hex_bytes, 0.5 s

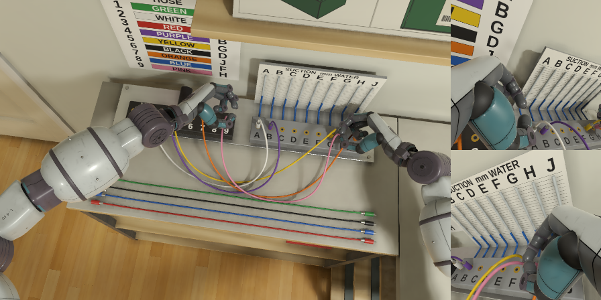R 315 1008 417, -79 60 9, 15 5 99, 0, tips 22 49 134, 28 65 136, 9 56 78. L 21 952 460, 82 57 -13, -15 -1 -99, 3, tips 24 -41 133, 27 -75 135, 8 -54 93. Base. Camera 1094, -1 94 35, 100 1 0

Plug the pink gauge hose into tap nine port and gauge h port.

77F81983A800800800FFF800800800800800800800800800800800800800800800F82800800800800800800800800800800800800
